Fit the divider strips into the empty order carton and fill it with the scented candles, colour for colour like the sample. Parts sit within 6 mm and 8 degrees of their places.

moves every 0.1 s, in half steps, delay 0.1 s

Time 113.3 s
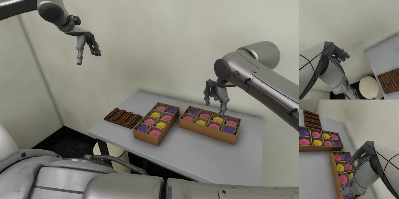C531 R549589379500600500471500596039t512513634i516589636m507547580r489544571e567552269 L430556439500600500466500406104t509510633i525388635m506387635r489387631e334513405

hold
hold
hold
hold
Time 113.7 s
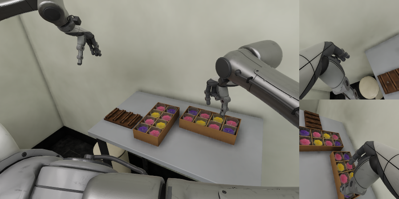C531 R549589379500600500471500596039t512513634i516589636m507547580r489544571e567552269 L430556439500600500466500406104t509510633i525388635m506387635r489387631e334513405

hold
hold
hold
hold
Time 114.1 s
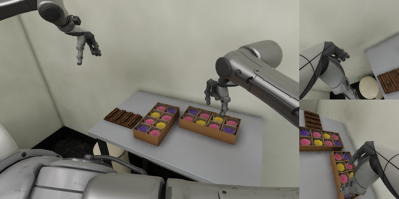C531 R549589379500600500471500596039t512513634i516589636m507547580r489544571e567552269 L430556439500600500466500406104t509510633i525388635m506387635r489387631e334513405

hold
hold
hold
hold
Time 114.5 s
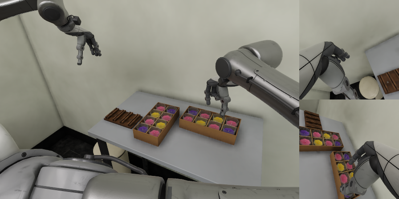C531 R549589379500600500471500596039t512513634i516589636m507547580r489544571e567552269 L430556439500600500466500406104t509510633i525388635m506387635r489387631e334513405

done
